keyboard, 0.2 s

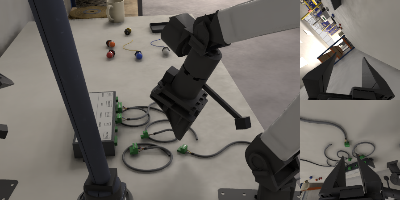R 59 436 654, -40 89 21, -45 1 -89, 35. L -366 387 758, 16 27 95, -77 63 -5, 75. Camera 1346, -1 48 88, 100 3 0

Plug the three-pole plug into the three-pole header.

R> d6 f11 s4 k1 e2 l1
